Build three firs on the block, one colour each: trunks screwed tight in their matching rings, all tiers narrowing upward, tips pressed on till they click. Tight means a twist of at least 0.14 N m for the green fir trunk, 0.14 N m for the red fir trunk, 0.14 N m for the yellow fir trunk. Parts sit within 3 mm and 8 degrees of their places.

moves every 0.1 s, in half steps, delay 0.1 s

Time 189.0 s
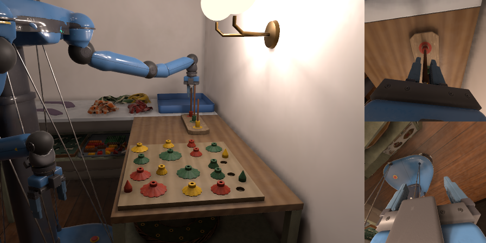C517 R391630432500600500469500405094e316583457 L516578652500600500600500494024e454530602

L500500500500394500500
L500500500500392500500
L500498500500392500500
L498498500500392500500
L498498500500392500500
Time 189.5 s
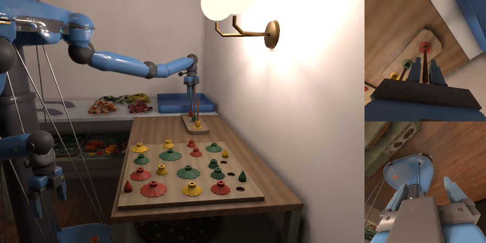C517 R391630432500600500469500405094e316583457 L516578652500600500558500582024e454531602

L500500500500392500500
L500500500500392500500
L500500500500392500500
L500500500500392500500
L500498500500392500500
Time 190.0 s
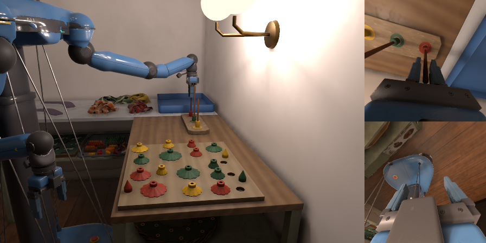C517 R390630432500600500469500405094e316583457 L516578652500600500459500591024e454531602

L500498500500394500500
L500500500500392500500
L500500500500392500500
L500498500500392500500
L498498500500392500500
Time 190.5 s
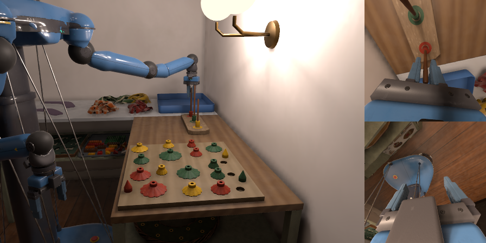C517 R390630432500600500469500405094e316583457 L516578652500600500401500513024e454530602

L498500500500392498500
L500500500500392498500
L500500500500392500500
L500500500500392500500
L500500498500392500500
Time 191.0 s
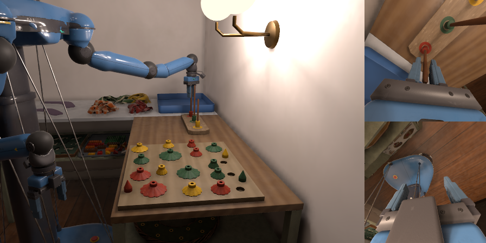C517 R390630432500600500469500405094e316583457 L516578652500600500438500421024e454531602

L500498498500392500500
L494498500500416500500
L480496500500460500500
L470498500
L468498498
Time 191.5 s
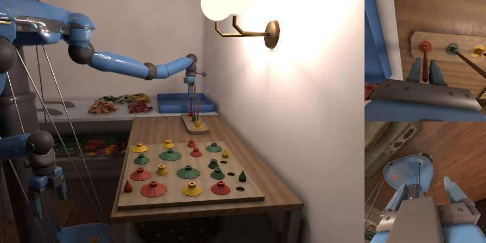C517 R391630432500600500469500405094e316583457 L513578652500600500503500400024e452536602

L476498498
L488498500
hold
hold
hold
R500492500e500492500 L500492500e500492500
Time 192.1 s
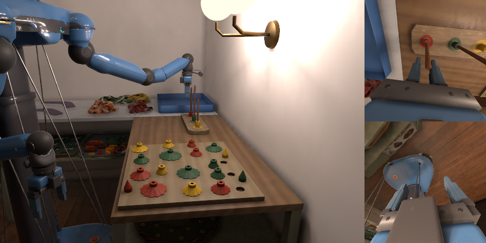C517 R391630432500600500469500405094e316583457 L509578651500600500503500400024e450540601

R500480500e500478500 L500478500e500480500
R500466500e500466500 L500464500e500466500
R500456500e500460500 L500454498e500460500
R500448500e502460500 L500450498e500456500
R498450500e502460500 L500452500e500456502
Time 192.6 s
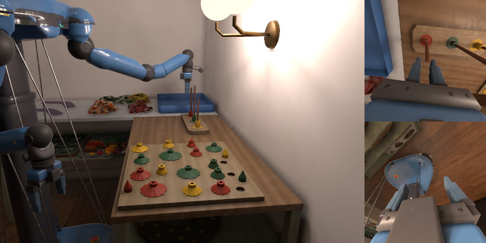C517 R391621432500600500469500405094e316574457 L509569651500600500503500400024e451531601

R500458500e500460500 L500456500e500458500
R500462500e500460500 L498460500e500460500
R500462500e500460500 L500462500e500462500
R500462500e500460500 L500462500e500462500
R500460500e500460500 L500460500e500460500
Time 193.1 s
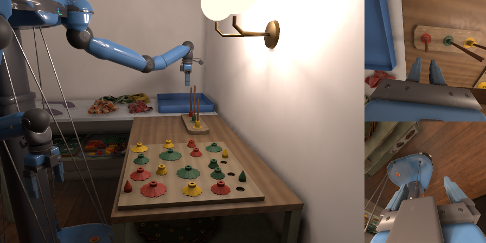C517 R390609432500600500469500405094e316563457 L509557651500600500503500400024e451520602

R500458500e500460500 L500458500e500460500
R500460500e500460502 L500460500e500462500
R500464500e500460502 L500464500e498462500
R500472500e498458502 L498472500e498466498
R500486500e498472502 L498484500e498480498
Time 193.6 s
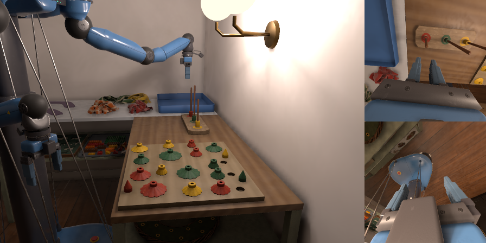C517 R391599432500600500469500405094e316552457 L509547651500600500503500400024e450509601

hold
hold
hold
hold
L500500498
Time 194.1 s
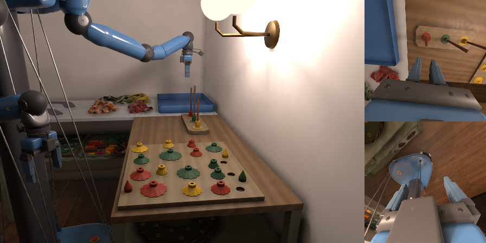C517 R391598432500600500469500405094e316551457 L509546651500600500503500400024e450508601

L502508494500502500500
L504520486500504498500
L508538472500506498500
L510554458500508498500
L506564446500510498500
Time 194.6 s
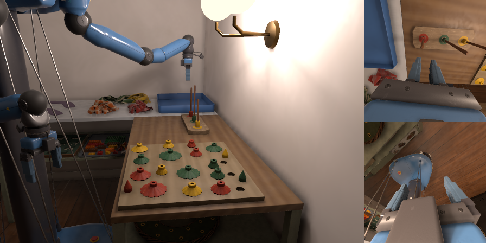C517 R391598432500600500469500405094e316551457 L510554646501600500498500400024e449515597

L502568440500512498500
L504566440500512498500
L506560442500510500500
L500538440500508502500
L496518440500508504500
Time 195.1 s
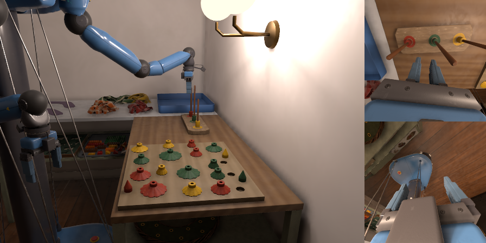C517 R391598432500600500469500405094e316551457 L511570629502600500488500401024e446530586

L504506458
L512502478
L510500492
R500498500 L504500498
hold
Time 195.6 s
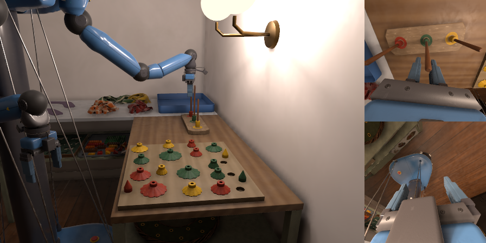C517 R391598432500600500469500405094e316551457 L513571623500600500486500401024e446532583

hold
L512498498
L524498498
L530500496
L530500496500500500476
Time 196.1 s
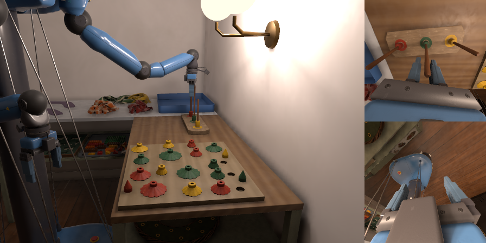C517 R391598432500600500469500405094e316551457 L517571622500600500486500401024e449528583

L518500498500498500500
L506498500500496500500
R498500500
hold
hold
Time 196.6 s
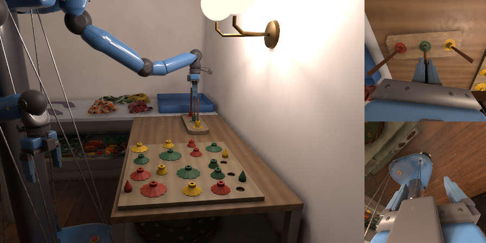C517 R390598432500600500469500405094e316550457 L520571622500600500488500401009e451526583

hold
hold
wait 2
L498500500500544500500
L498500500500592500500
L498500500500608500500
